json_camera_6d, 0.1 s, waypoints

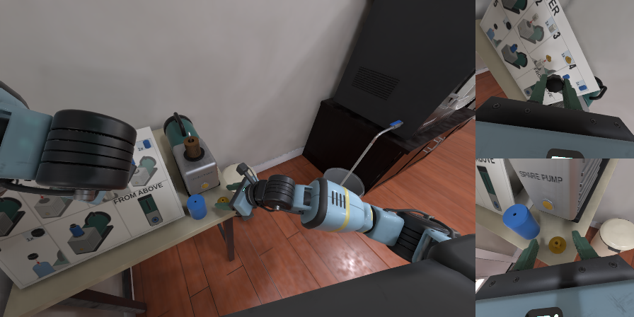R -42 125 572, -70 20 69, 43 -65 63, 66. L -267 22 348, -57 13 81, 28 -90 34, 30. Base. Head -12 46. Camera 1305, 0 -69 -72
{"right": {"position": [-0.042, 0.125, 0.572], "rotation": [-0.567, -0.736, -0.370, 0.432, -0.648, 0.627], "gripper": 0.066}, "left": {"position": [-0.267, 0.022, 0.348], "rotation": [-0.775, -0.418, -0.475, 0.279, -0.899, 0.336], "gripper": 0.030}, "base": [0.000, 0.000, 0.000], "head": [-0.209, 0.803]}

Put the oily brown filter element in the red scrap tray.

{"right": {"position": [-0.045, 0.076, 0.530], "rotation": [-0.569, -0.733, -0.372, 0.426, -0.650, 0.629], "gripper": 0.066}, "left": {"position": [-0.266, 0.022, 0.348], "rotation": [-0.777, -0.413, -0.475, 0.277, -0.902, 0.332], "gripper": 0.021}, "base": [0.000, 0.000, 0.000], "head": [-0.210, 0.801]}
